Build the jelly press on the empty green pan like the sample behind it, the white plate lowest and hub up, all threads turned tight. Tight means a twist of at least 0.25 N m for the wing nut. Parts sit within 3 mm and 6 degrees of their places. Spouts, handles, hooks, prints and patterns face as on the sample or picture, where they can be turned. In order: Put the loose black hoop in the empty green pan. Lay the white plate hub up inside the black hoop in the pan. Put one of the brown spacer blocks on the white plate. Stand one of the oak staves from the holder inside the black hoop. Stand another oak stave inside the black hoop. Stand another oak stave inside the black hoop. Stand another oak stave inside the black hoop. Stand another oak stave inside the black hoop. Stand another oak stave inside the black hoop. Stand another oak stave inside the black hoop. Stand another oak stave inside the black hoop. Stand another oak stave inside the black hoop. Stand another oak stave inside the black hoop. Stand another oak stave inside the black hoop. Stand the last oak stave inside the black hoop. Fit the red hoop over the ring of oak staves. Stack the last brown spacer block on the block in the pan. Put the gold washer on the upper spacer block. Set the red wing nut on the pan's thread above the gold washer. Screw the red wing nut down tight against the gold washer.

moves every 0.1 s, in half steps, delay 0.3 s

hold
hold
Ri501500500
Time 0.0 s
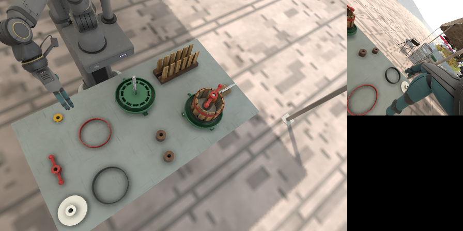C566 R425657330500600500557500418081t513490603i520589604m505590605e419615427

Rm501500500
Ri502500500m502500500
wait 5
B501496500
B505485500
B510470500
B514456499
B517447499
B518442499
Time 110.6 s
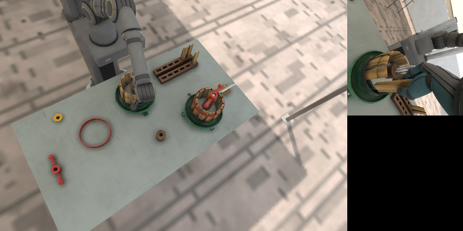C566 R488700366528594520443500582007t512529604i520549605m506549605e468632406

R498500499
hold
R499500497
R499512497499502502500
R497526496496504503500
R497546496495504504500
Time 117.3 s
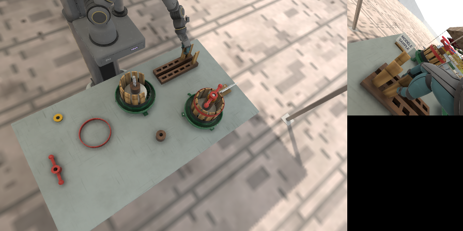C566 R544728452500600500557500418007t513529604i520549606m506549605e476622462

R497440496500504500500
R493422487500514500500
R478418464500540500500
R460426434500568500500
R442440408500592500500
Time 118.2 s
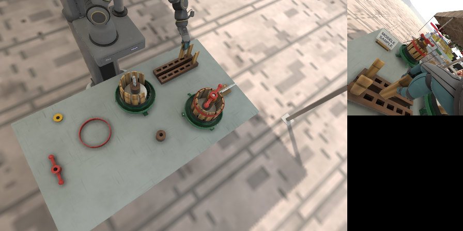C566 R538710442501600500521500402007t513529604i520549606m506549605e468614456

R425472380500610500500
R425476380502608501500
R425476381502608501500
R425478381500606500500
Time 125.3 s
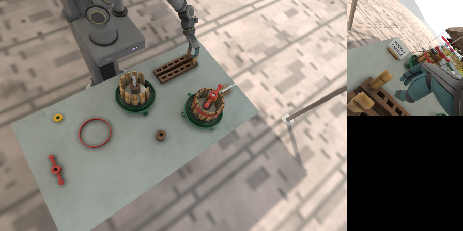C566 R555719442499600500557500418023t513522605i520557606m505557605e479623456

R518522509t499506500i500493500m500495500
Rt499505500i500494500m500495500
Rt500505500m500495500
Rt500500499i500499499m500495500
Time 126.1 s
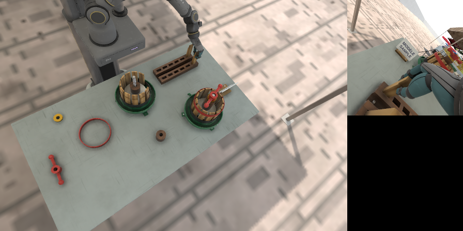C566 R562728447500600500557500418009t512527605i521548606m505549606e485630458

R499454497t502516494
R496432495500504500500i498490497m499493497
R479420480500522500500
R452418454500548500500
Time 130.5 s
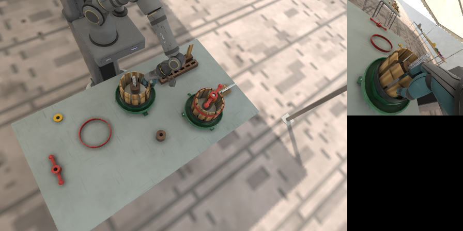C566 R496717380495600497400495498010t512527605i521549606m505551605e479626431

R498482499t500495500i499507500m500505500
R498464499t501499500i499503500m500501500
R499438502500496500500t501496499i499505499m500503500
R506422510500488500500t501498500
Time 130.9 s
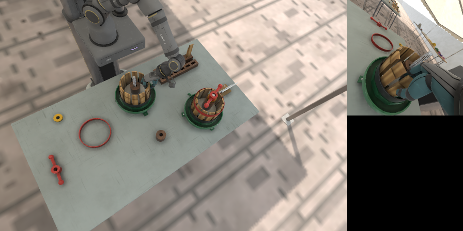C566 R496717380495600497400495498016t512525605i521553606m505554605e479626431

R526428541503462499500
R548450577503432499500t500499500i500501500
R569476609503406499500
R579494625503394499500
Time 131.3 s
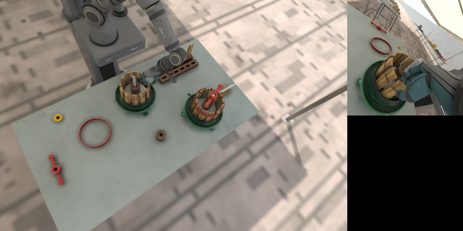C566 R497706382496600497400496491022t513522605i520557605m505557605e475620434

R582504631503390499500
R582510631503390499500
R582514631503390499500
R583516630503390499500
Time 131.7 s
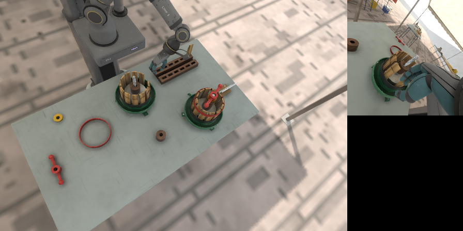C566 R509703402498600497421497439023t513522604i520557605m505557605e468614445

R583518630503390499500
R584522628504390502500
R584528628504390502500
R583534622504392502500
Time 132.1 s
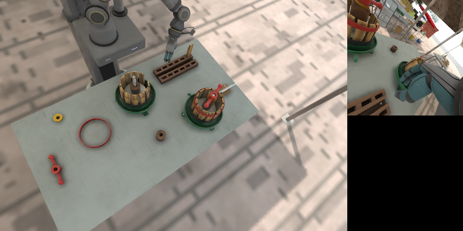C566 R523706424500600497473497404023t513522604i520557605m505557605e465612452

R577542606504400500500
R572548587504414500500
R561552564503444499500
R554554544
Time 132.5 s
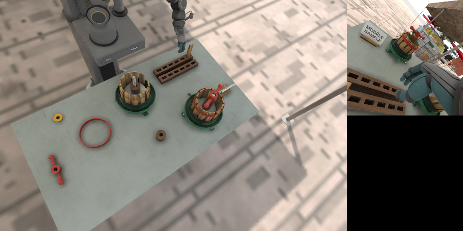C566 R537711445500600499535499406023t513522604i520557605m505557605e467613457

R549556532
R545556526t500503500i500497500m500497500
R540548523t500505500i500495500m500495500
R533538519i500495500
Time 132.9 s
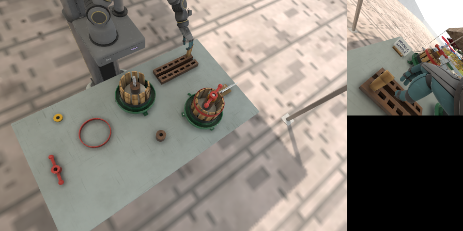C566 R547720455500600500557500418023t513522604i520557605m505557605e474620460

R519524512t500504500i500495500m500495500
R509512505t500504500i500495500m500495500
Rt500504500i500495500m500495500
Rt499500500i500495500m500495500
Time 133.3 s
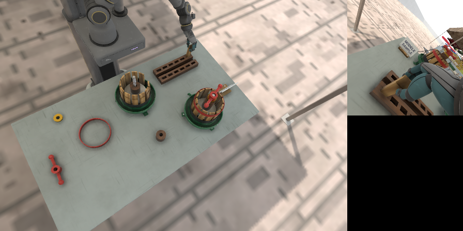C566 R553727459500600500557500418013t513526604i520552605m505552605e480627463

Rt500504499i500498499m500498499
Rt501510497i499497498m500497498
R499490497t502517494i499495497m500495496
R499474497
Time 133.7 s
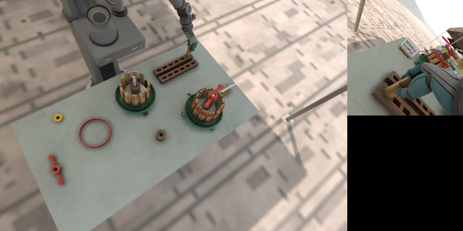C566 R553728459500600500557500418009t513526605i520548606m505548606e481627463

R497448496500502500500i499493498m500493497
R493424492500506500500
R475414471500522500500i498492498
R447416438502546501500i498492497
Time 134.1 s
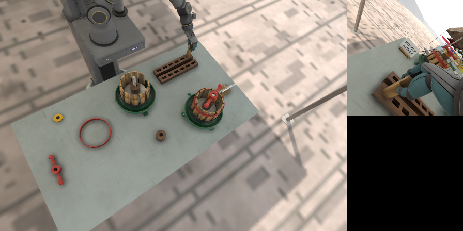C566 R553725459500600500557500418007t513529604i520549605m506549605e479625463

R419428405501566503500
R400440384501578503500
R392452374499582502500
R389460372500582500500
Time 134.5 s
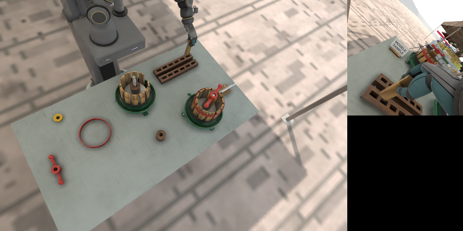C566 R547711451500600501539500408007t513529604i520549605m506549605e472617459

R388464369499582502500
R388466369499584502500
R388470369499584502500
R386474368499584502500
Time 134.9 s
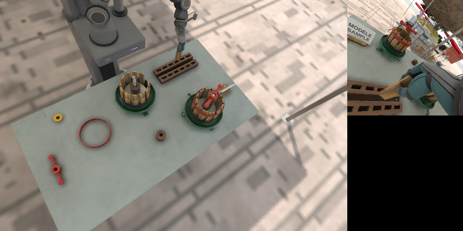C566 R527703428501600501488501401007t513529604i520549605m506549605e463611453

R386478368500582500500
R388484369499582502500
R402494385499572502500
R421508409499560502500
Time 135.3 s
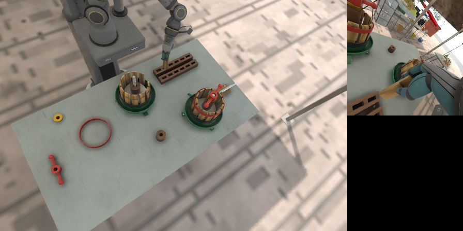C566 R508698406501600500443501418007t513529604i520549605m506549605e458608447

R447516438500542500500
R470518466
R488514485
R496508495499502502500
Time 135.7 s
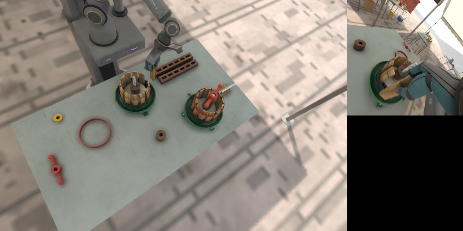C566 R496699392500600500420500439007t513529604i520549605m506549605e458609442

hold
hold
hold
R492500494499498502500
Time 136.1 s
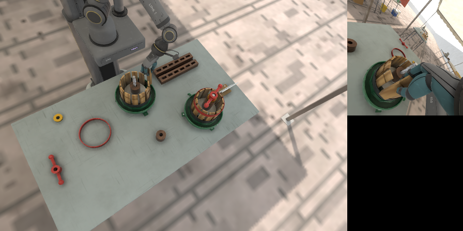C566 R495701391500600500418500443007t513529604i520549605m506549605e460609441

R485504490497496505500
R481520488
R487540491m499492496
R492554494499500502500
R497558496
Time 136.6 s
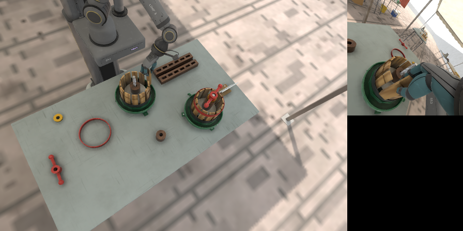C566 R493701390498600499419498442007t513529604i520549605m506549605e460609441

R498552499
R498540499
R498524499
hold
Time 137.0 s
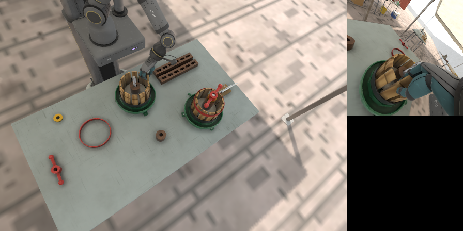C566 R492710389497600498419496442007t513529604i520549605m506548605e466612440

hold
hold
R499512497t501511497i499495499m499494498
R499522497t500504499i500498499m500498499
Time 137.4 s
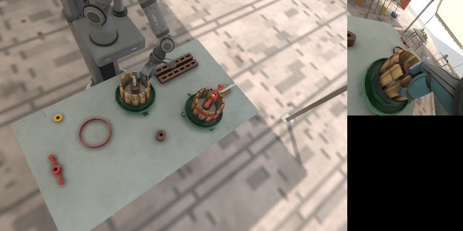C566 R492714389497600498419497442007t513529604i520549605m506548605e467614440

R498524499t500499500i500501500m500501500
R500514500t500499500m500501500
Rt500498500i500502500m500502500
R500496500t500498500i500502500m500502500
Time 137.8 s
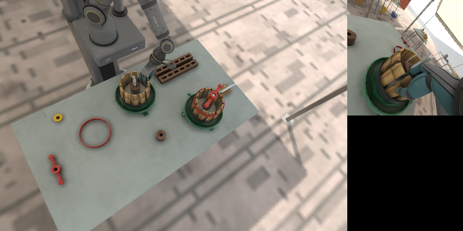C566 R492717389497600498419496442009t513528604i520549605m506549605e469615440

R499482497t500496500i500504500m500504500
R499462497t500498500i500502500
R499436497t500497500i500504500m500504500
R501416494500498500500
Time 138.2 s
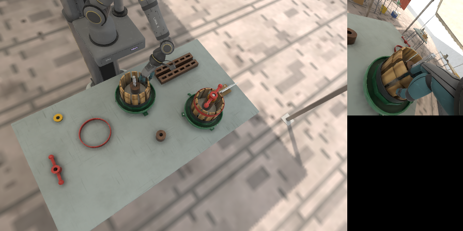C566 R492717389497600498419497442014t513525604i520552605m506552605e469615440

R507402470497494501500
R507402440494492503500
R478430405493490505500
R442466382493490505500
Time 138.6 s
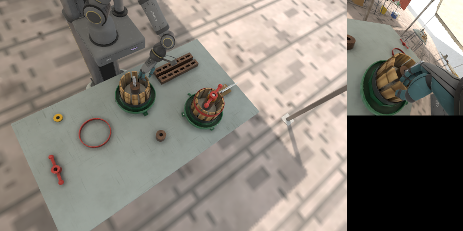C566 R493703387497600498420496440021t513523604i520556605m506556605e462610441

R409502373494488503500
R389524376494488503500
R380538385495488502500
R375546389497490501500
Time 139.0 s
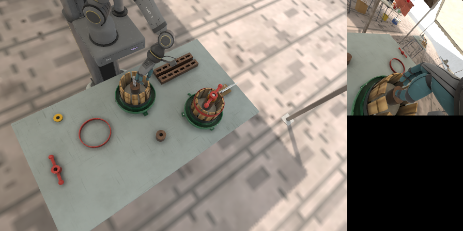C566 R486696370495600494423492436021t513523604i520556605m506556605e459609437

R373552393498490499500
R374556395498490499500
R373562397499490497500
R376566401501490498500
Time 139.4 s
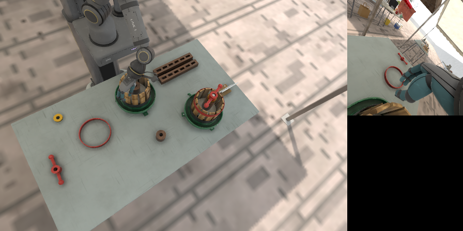C566 R466703351494600492427490432021t513523604i520556605m506556605e459611431

R376570401504492497500
R378576402504492497500
R382582402505492496500
R385590406507492495500
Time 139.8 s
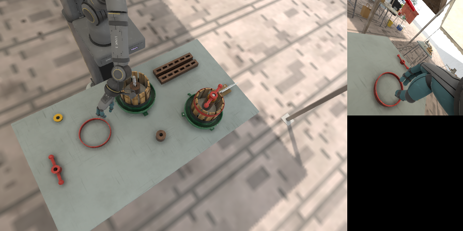C566 R446713335496600493431492428021t513523604i520556605m506556605e460617418

R396596414507494495500
R411596424507494495500
R438584445507496495500
R464566465
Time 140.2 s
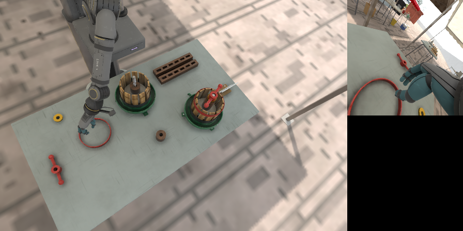C566 R427727319498600497434496425021t513523604i520556605m506556605e453629399

R483540484
hold
hold
hold
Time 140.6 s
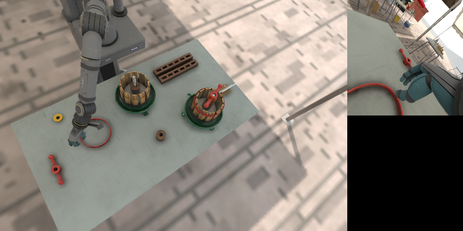C566 R418739311500600500435500424021t513523604i520556605m506556605e445639390

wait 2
R502510501
R501522503
R500540504
R498552504t500503500i500497500m500497500
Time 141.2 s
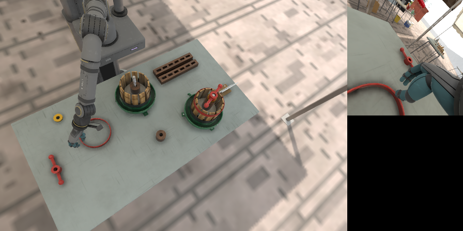C566 R418740311500600500435500424021t513523604i520556605m506556605e445640390

R499552502t500505500i500495500m500494500
R499542502t500505500i500495500
R502524501t500505500i500494500m500494500
Rt500504500i500494500m500494500
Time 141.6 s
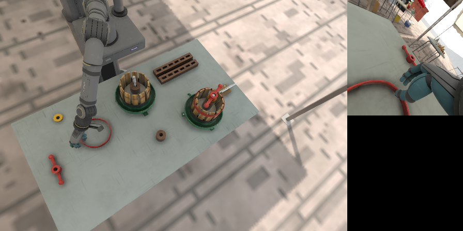C566 R418747312500600500435500424019t513524604i520555605m506555606e447646388

Rt500504500i500494500m500494500
Rt500504500i500494500m500494500
Rt500504500i500495500m500499500
Rt500505500
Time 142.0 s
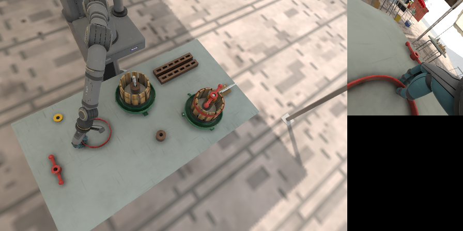C566 R418751312500600500435500424005t513530604i520547606m506547606e448648387

R500502500t500506498i499496498m499495498
Rt501511495i498493497m499492496
R500494500t502516493i497491496m499489495
R500478500m499491495
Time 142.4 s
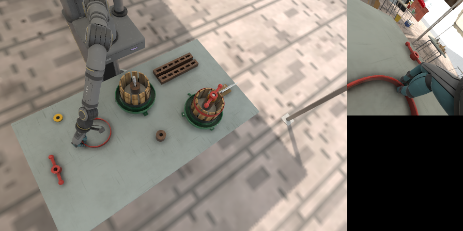C566 R418751312500600500435500424001t513532605i521545606m506546606e448648387

R500452500t502517493
R498426499
R500408500500498500500e470428527
R502398501e467426532
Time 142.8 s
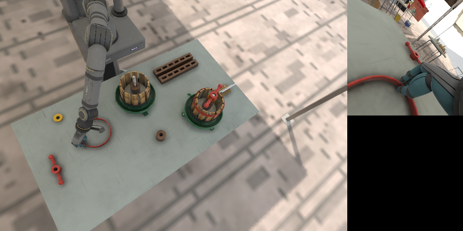C566 R418749312500600500435500424000t513532604i520543605m507543605e447646388

R512390511501494498500
R534382525505488496500
R555374542508482493500
R572372556513478489500
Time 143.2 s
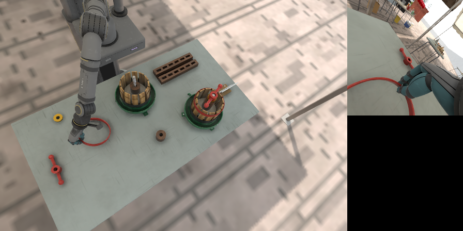C566 R418735312500600500436500423000t513530605i519543605m506543605e443634393

R580372562516474486500
R586374568520474483500
R588376569522472484500m499493497
R592380571523474487500
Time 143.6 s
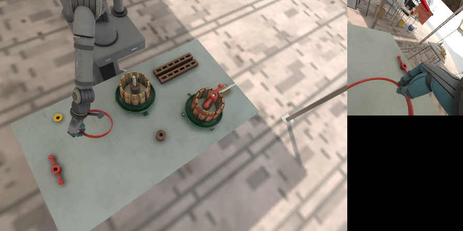C566 R429712320505600505446506416000t513530605i519543605m506543605e438618406

R597386574519474490500
R603394579518474491500
R611418585514472494500
R622454591511472497500
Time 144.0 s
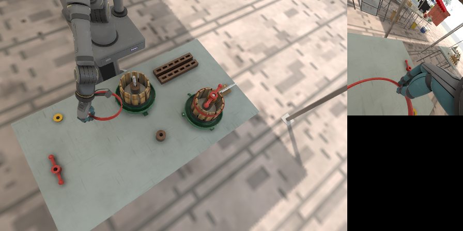C566 R444692333510598516460519411000t513530605i519543605m506544605e435609420

R620502590507474499500
R611548581504476502500
R584578560504480502500t501519493i499494498
R551588536506486501500
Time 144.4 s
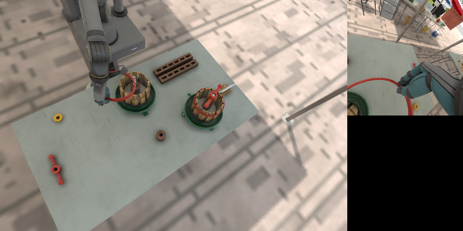C566 R460682346509597523473524407000t513530605i519543605m506544605e437605431

R523584517
R507576504507498499500
R500564500
R500554500505500498500
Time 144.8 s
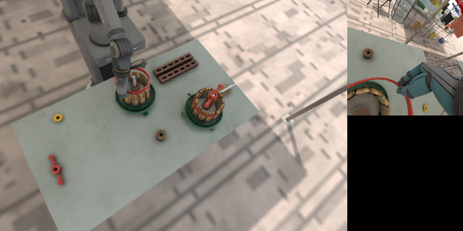C566 R473694356505597525483526405001t513530605i520543606m506544605e439606429

R500538500
Rt502519492m498492496
hold
hold
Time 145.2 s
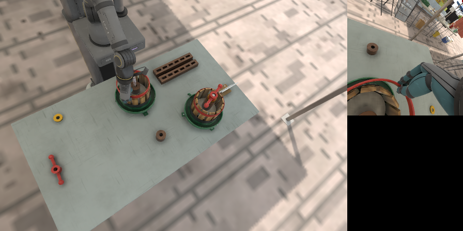C566 R474705356505596528483528406000t513531605i520543606m507544605e441608424

hold
hold
hold
hold
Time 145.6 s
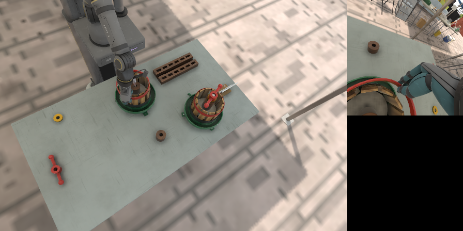C566 R474707356505596528483529406000t513532605i520543606m505544605e441609423

hold
hold
R503500506502500501500
R506500514
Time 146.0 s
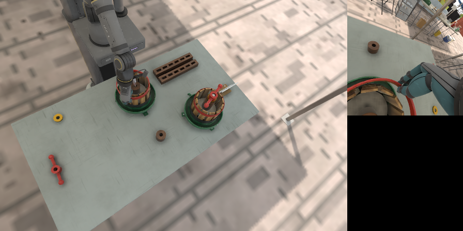C566 R474707356505596528483529406000t513532605i520543606m505544605e441608423

R508500520497500501500
R505498521493500501500
R503498515486498502500
R501496507483500502500
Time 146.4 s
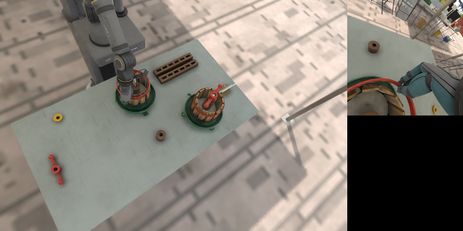C566 R475707357505596529483529406000t513532604i520543606m505544605e441608424

R502498501487500502500
R500498500
hold
hold
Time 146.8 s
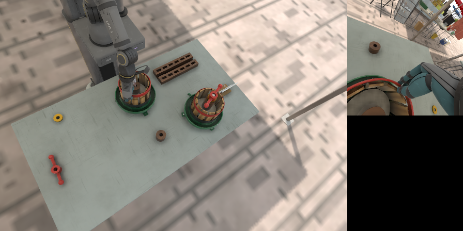C566 R475707359504598521483521404000t513531605i520543606m505544605e442607428

hold
hold
hold
hold
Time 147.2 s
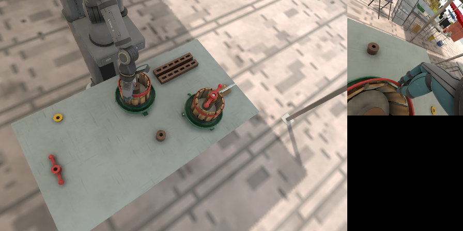C566 R475707360504598519483519403000t513531605i520543606m505544605e442607428

R501500498500500500500t501510497i499496499m500496499
R501502498t500501500i500499500m500499500
Rt500499500i500501500m500501500
Rt500499500i500502500m500502500
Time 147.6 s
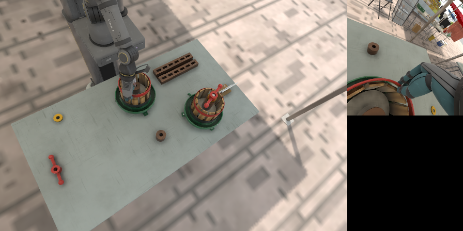C566 R475707360504598519483520403000t513531605i520543606m505544605e442607428

R498502499t500499500i501505501m500503500
Rt501498500i500503500m500504500
Rt501492499i500512500m500509500
hold
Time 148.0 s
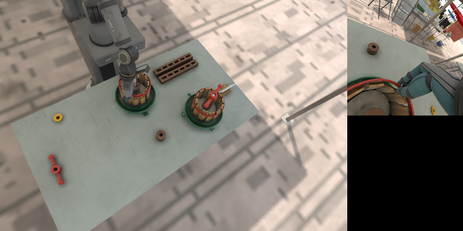C566 R475707359504598519483519403003t512529605i520542606m505545606e442607428

Rt500494499i500508500
Rt499500500i500505499
Rt499503500
R500498500
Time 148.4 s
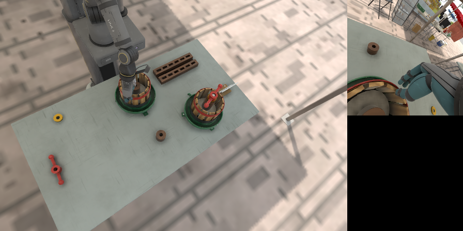C566 R475707359504598519483520403017t513522604i520551606m505553606e442607428

R500484500t500502500
R505472496t500497500i500503500m500503499
R523464478498502499500t500491500i500509500m500509499
R548472455497502501500t500486500i500514500m500514499
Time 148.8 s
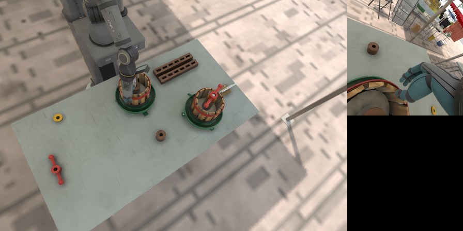C566 R475707360504598519483520403018t512524604i520554605m505554606e442607428

R577500430495504502500t500483500i500517500m500517500e536532431
R599532414493504501500t500484500i500515500m500515500
R608558406490502502500i500510500
R611572405486500502500m500505500
